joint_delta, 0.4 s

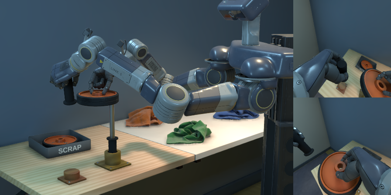R joints 43 77 -53 100 54 -84 79, 585 -157 323, 26 54 -80, 90 -43 0, 23, tips 15 20 124, 15 70 125, 6 45 63, -10 43 56, -22 42 51. L joints 16 93 -54 48 87 -66 37, 688 4 385, -8 -71 -70, -99 12 0, 25, tips 14 -23 124, 24 -61 125, 7 -65 125, -10 -43 56, -22 -42 50. Torso joints 550. Base. Camera 566 1547 647, -10 -97 -20, -99 10 0

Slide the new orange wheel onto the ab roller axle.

R608460557540632490341485t502514498i502486496m500499501r500500500l500500500 L500501500498500500499485t501485496i499505499m500509497r500500500l500500500 B500500500
